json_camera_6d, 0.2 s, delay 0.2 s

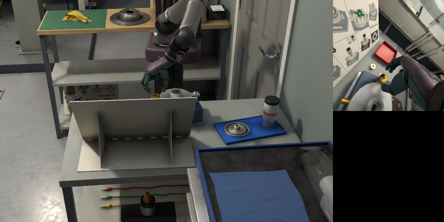R -41 -87 1658, 0 85 53, -100 5 -8, 42, tips 15 18 125, 24 75 125, 7 75 125, -10 41 66, -21 39 59. Base. Camera 958, 0 -85 -53
{"arm": {"position": [-0.041, -0.087, 1.658], "rotation": [0.097, 0.531, -0.842, -0.995, 0.051, -0.083], "gripper": 0.042, "thumb": [0.015, 0.018, 0.125], "index": [0.024, 0.075, 0.125], "middle": [0.007, 0.075, 0.125], "ring": [-0.010, 0.041, 0.066], "little": [-0.021, 0.039, 0.059]}, "base": [0.000, 0.000, 0.000]}

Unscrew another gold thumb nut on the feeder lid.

{"arm": {"position": [-0.040, -0.073, 1.667], "rotation": [0.098, 0.532, -0.841, -0.995, 0.052, -0.083], "gripper": 0.042, "thumb": [0.015, 0.018, 0.125], "index": [0.024, 0.075, 0.125], "middle": [0.007, 0.076, 0.125], "ring": [-0.010, 0.041, 0.066], "little": [-0.021, 0.039, 0.059]}, "base": [0.000, 0.000, 0.000]}
